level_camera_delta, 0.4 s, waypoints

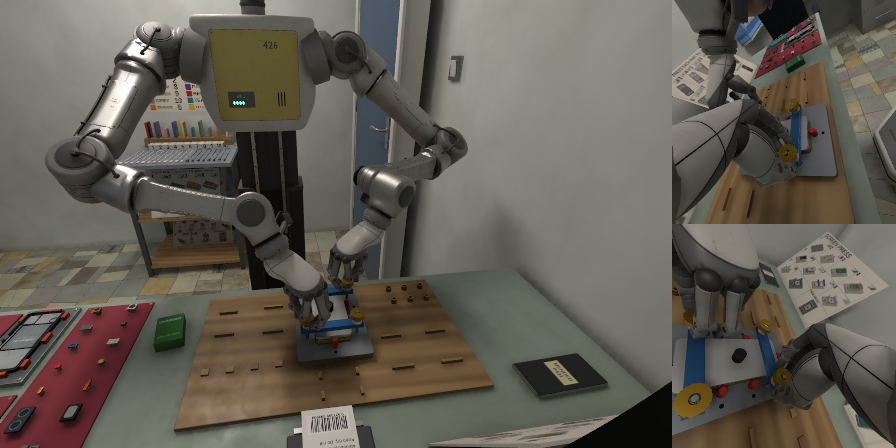R -55 464 511, -1 100 -1, 84 1 -54, 24, tips 15 29 134, 26 69 135, 6 71 135, -11 44 64. L 30 463 633, 0 100 1, 82 -1 57, 24, tips 15 -28 133, 26 -69 134, 6 -69 133, -11 -44 66. Base. Camera 544, 0 45 89, 100 -1 0

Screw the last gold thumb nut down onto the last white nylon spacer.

R499499498502426500498t500502500i500500500m500500500r500500502 L500499500499425500485t500493499i499501500m501500501r500500501 B500500500
